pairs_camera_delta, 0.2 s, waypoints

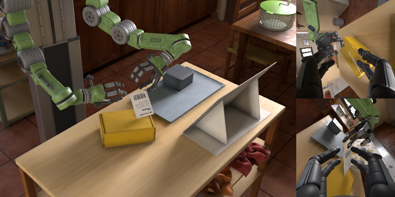R -117 -27 1569, 82 -11 56, 48 -40 -78, 26, tips 18 -21 147, 18 21 147, -18 21 147, -18 -22 147. L -37 -64 1598, -72 70 -6, 44 51 74, 60, tips 18 38 147, 18 -38 147, -18 -38 147, -18 38 147. Base. Camera 1068, 3 -81 -59

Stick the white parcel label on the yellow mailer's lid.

R: position x=+25 y=+0 z=+18 rotation rx=+0.1 ry=+1.5 rz=-0.2 grip=-1 thumb thumb_x=+0 thumb_y=+0 thumb_z=+0 middle middle_x=+0 middle_y=+0 middle_z=+0 ring ring_x=+0 ring_y=+0 ring_z=+0 | L: position x=+0 y=+0 z=+0 grip=+1 thumb thumb_x=+0 thumb_y=+0 thumb_z=+0 index index_x=+0 index_y=+0 index_z=+0 middle middle_x=+0 middle_y=-1 middle_z=+0 ring ring_x=+0 ring_y=+0 ring_z=+0 | base forward=+0 left=+0 turn_left=+0.0
